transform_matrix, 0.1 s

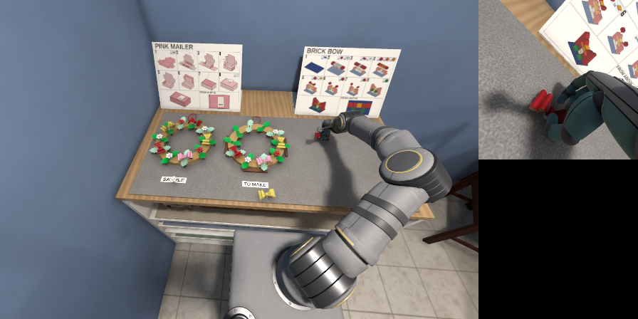R 614 -181 876, 0 0 -100, 99 -10 0, 11, tips 14 23 91, 14 56 92, 6 37 62. Base. Camera 12 162 1503, 58 3 -81, 6 -100 0
matrix: 0.103 0.995 -0.001 0.614 0.995 -0.103 0.004 -0.181 0.004 -0.001 -1.000 0.876; gripper: 0.011; thumb: 0.014 0.023 0.091; index: 0.014 0.056 0.092; middle: 0.006 0.037 0.062
base: 0.000 0.000 0.000

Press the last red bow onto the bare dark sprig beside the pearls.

matrix: 0.102 0.995 0.000 0.614 0.995 -0.102 0.003 -0.181 0.003 -0.001 -1.000 0.867; gripper: 0.005; thumb: 0.014 0.028 0.091; index: 0.015 0.051 0.092; middle: 0.005 0.037 0.062
